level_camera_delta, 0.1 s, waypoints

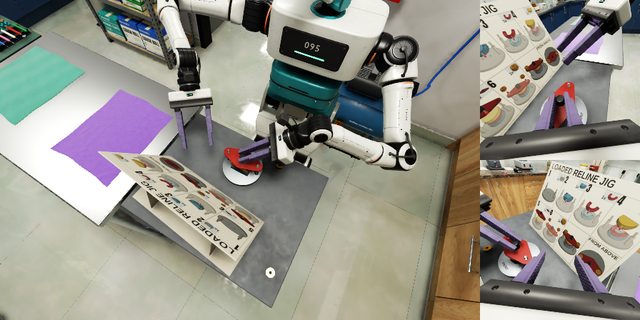R -138 614 369, 11 61 -78, -99 0 -13, 74. L 10 646 339, -79 62 0, 0 0 100, 20. Base. Camera 736, 0 89 45, 100 0 0

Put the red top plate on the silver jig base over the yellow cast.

L500505500500500500480 B500500500
